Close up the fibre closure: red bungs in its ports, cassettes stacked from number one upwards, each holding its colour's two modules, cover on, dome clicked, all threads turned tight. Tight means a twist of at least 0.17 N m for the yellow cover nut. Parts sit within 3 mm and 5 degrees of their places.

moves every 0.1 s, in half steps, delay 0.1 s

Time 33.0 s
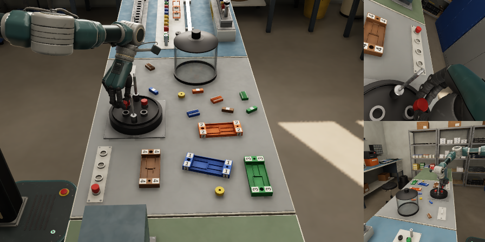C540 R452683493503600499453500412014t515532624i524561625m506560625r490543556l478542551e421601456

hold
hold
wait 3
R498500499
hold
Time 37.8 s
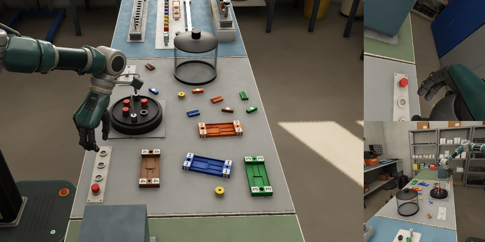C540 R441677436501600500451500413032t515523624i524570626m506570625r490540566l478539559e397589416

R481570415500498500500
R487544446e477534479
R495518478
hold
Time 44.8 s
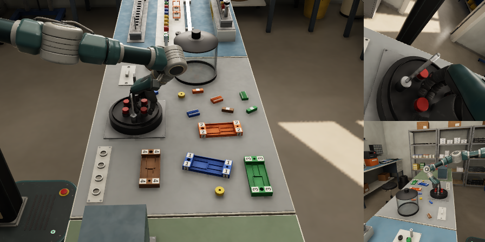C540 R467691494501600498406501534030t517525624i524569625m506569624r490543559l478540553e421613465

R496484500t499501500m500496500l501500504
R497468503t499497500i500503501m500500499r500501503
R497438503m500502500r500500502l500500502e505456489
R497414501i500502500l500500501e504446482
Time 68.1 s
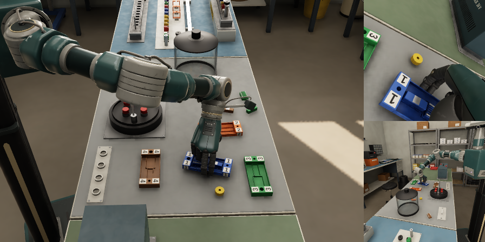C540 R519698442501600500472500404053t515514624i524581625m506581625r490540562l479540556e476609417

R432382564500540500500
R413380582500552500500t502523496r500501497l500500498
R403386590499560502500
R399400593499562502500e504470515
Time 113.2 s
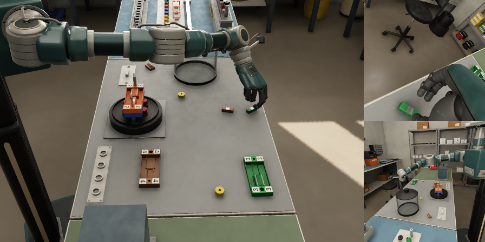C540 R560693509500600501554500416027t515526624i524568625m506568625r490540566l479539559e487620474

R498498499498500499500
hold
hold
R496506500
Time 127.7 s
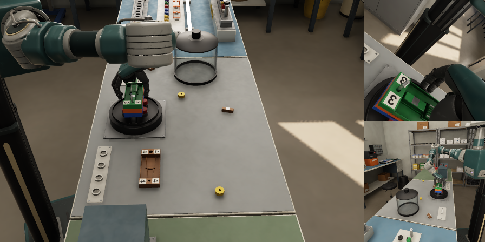C540 R459677498501600501400501497067t515506624i524587626m507587625r491540562l478539557e480595430

R497436507500492500500t500508500i500492500m500492500
R500416515500482500500t500512500i500488500m500488500l500500501
R501424531498464499500t500512500i500488500m500488500
R502446545498446499500t500501500i500499500m500499500
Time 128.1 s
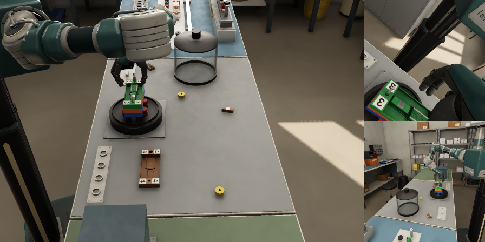C540 R459663500501600501401501488048t515515624i524578626m507578625r491540566l479539560e479590430

R502472554498434499500t500507499i499496499m500496499r500500498l500500499e523478600
R502490555498430499500t500502500i500497500m500497500r499500500l501500500e520486607
R502498555500430500500t500504500e514494607
R500500555500430500500t500504500i500498500m500498500
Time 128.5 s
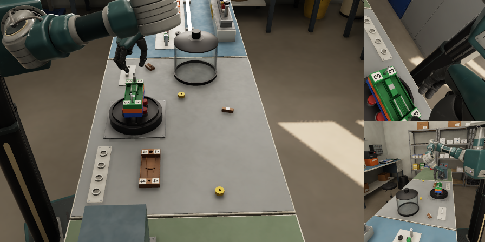C540 R460658511501600501417501444037t515521624i524573625m507573625r490540566l479539559e483585450

R502500555500430500500t501513498i499494499m500494498r500500497l500501498
R502500555498430499500t499500500i500499500m499500500r501500500l500501500
R502500555501430498500i500501500m500502500r500500501l500500501
R502500555501430498500t499494501m500503501
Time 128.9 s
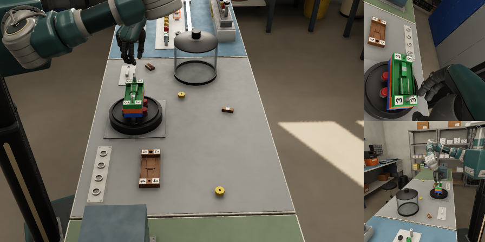C540 R461658522500600500456500410029t515526624i523570625m506570625r490540565l479540559e483585470

R502500554501432498500
R502500555501430498500t500499500e479490567
R502500555500430500500e469470565
R502498555498430499500e468468558
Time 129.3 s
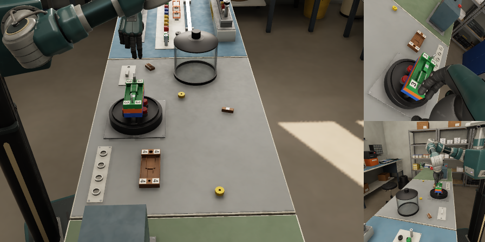C540 R462658534500600501506501400035t515522624i523571625m506572625r490540566l479539560e480585485

R503498556501430498500e475484546
R504500554501430498500e482494536
R502500554500430500500e493512525
R502498554500430500500e509540515
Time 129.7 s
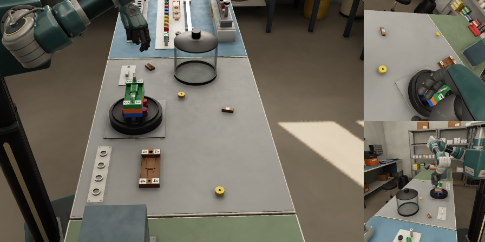C540 R463658546500600500554500416035t515522624i523571625m506572625r490540566l479539560e474580496

R502500554500430500500e515548507
R502502554503430499500e512540503
R502508554503430499500e508530501
R502518554501430498500e506520501
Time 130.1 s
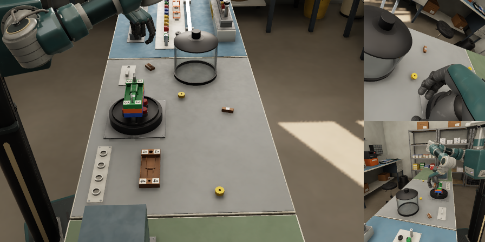C540 R464658557500600500588500453035t515522624i523571625m506572625r490540566l479539560e476588498

R502544554500430500500e508532501
R502570555500430500500e514552498
R502590554502430501500e514566498
R502598554502430501500e513564495
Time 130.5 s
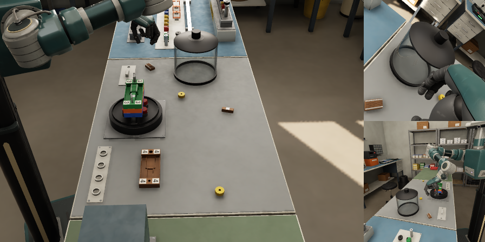C540 R465668569500600500600500503035t515522624i523572625m506572625r490540566l479539560e478595499

R501600551503432499500e506554501
R501594547503436499500e505548498
R500572535502452501500e503538499
R501546522502470501500e505538494
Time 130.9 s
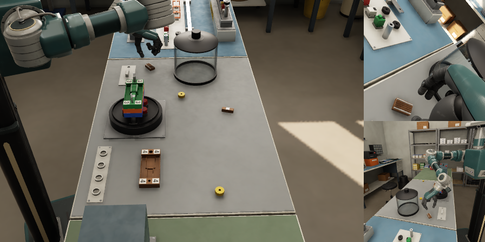C540 R466688580500600500588500548035t515522624i523572625m506572625r490540566l479539560e479607499

R500522511502486501500e503528493
Re502516496
hold
R498500499500500500500
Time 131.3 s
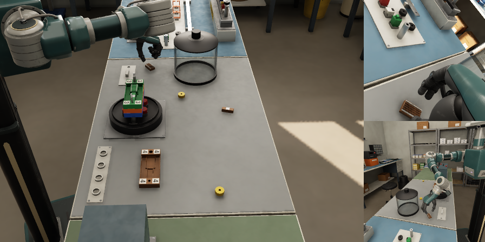C540 R466692582500600500583500556035t515522624i523572625m506572625r490540566l479539560e480612499

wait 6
R499500497
hold
hold
hold
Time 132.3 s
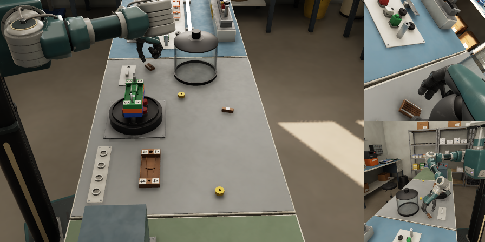C540 R466692581500600500583500556035t515522624i523572625m506572625r490540566l479539560e480612498

R498506499
R500518500t500503500i500498500m500497500
R498532499t500505500i500496500m500495500
R498542499m500495500
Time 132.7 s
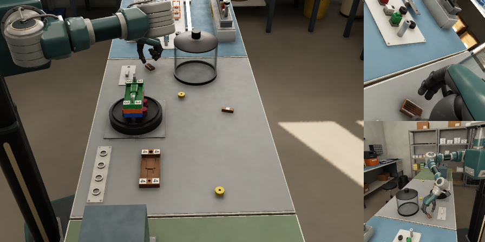C540 R467695581500600500583500556032t515523624i523570625m506570625r490540566l479539560e480613498

R497536501t500504500i500496500m500495500
R497524501t500504500i500496500m500495500e499530497
R498510499i500496500m500495500
Rt500499500i500496500m500499500
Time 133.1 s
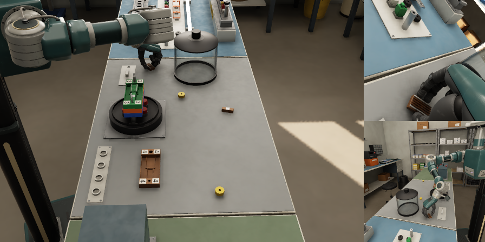C540 R467701581500600500583500556022t515528624i523565625m506565626r490540566l479539560e479619499

R498500499t500502499i500499500m500499499
Rt501510497i500498499m500496498r500500498l500500498
R497498501t502517495i499495498m500493497r500500497l501500497
R497484501t502518495i499493498m499492497
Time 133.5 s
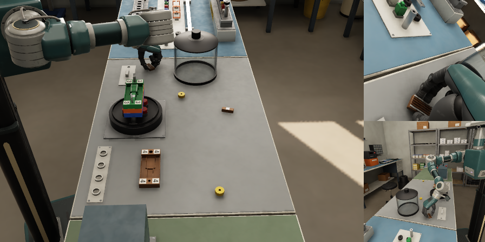C540 R467702581500600500583500556021t515529624i524564625m506564625r490540565l479539559e479620498

R497464497501502498500t501516496r500500497l501501497
R498434484500512500500r500500497
R501410468500526500500t501515496m500491497l500500498
R502392446500544500500r500500497l500500498
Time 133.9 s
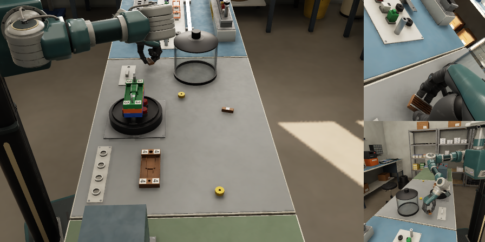C540 R467692579500600501586500551019t515530624i523565625m506564625r490540562l479540556e480615497

R502390426500558500500
R501400415497566501500r500501497l500501498
R502418411497570501500
R502448411497570501500r500501498l500501498e503468479
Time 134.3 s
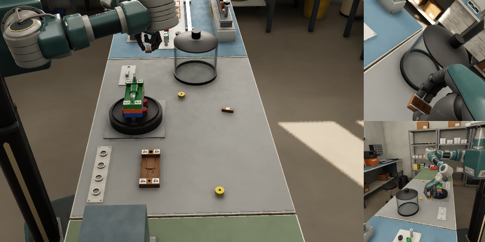C540 R467670564500600501599500512019t515530624i524564625m506564625r490540559l478540553e482604491

R504474412498570499500e499454482
R502492413498570499500e493438486
R502498413497572501500r500501499l500501499e493442482
R502500411497572501500e493450477
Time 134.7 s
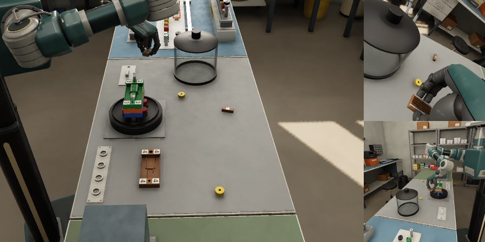C540 R468665545501600501593500462019t515530624i524564625m506564625r490541557l478541552e482594487

R504500412497572501500e499470467
R504502412497572501500r499502499e506486457
R502502411497572501500e501472454
R502502411498572499500e493452453
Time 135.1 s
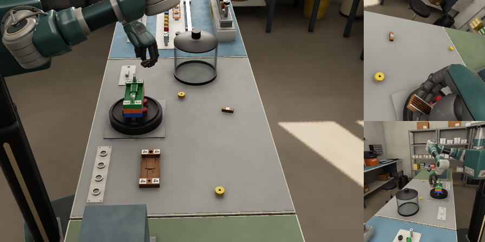C540 R470665527500600500562500422019t515530624i524564625m506564625r490543556l478542551e482587480

R502500413498570499500e497466444
R501500415499570502500e504490427
R503500414499570502500
R503500414498570499500
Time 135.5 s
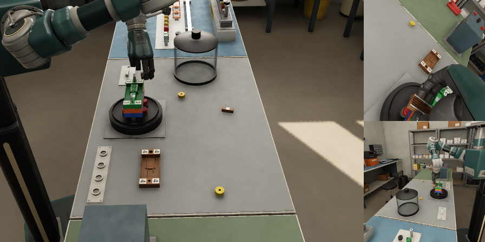C540 R471665508500600501515501401019t515530624i524564625m506564625r489543556l478542551e482580467

R502500413498570499500
R501500415498570499500
R501500415500570500500e483522385
R501500415500570500500e474526386
